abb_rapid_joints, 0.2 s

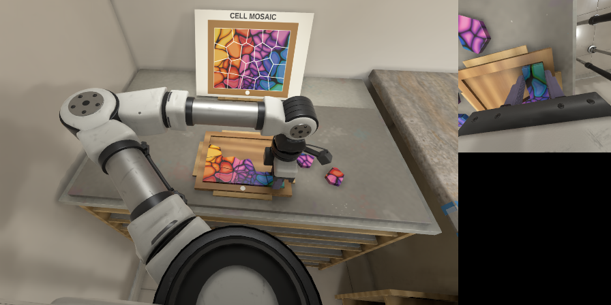R joints -52 97 87 139 83 87 3, 541 -96 50, 0 0 -100, -100 0 0, 41. Torso joints 625. Base. Head 5 53. Camera 244 7 548, 60 5 -80, 9 -100 0
MoveAbsJ [-52.2,96.7,86.9,139.0,83.1,87.1,3.0], vmax, fine, tool0;
g_MoveTo 40.8;
Set_torso [624.5];
Set_base [0.0,0.0,0.0];
Set_head [5.2,53.1];

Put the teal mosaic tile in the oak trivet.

MoveAbsJ [-52.2,96.6,87.4,139.5,84.0,86.8,2.5], vmax, fine, tool0;
g_MoveTo 50.8;
Set_base [-0.1,-0.1,0.0];
Set_head [5.1,53.0];
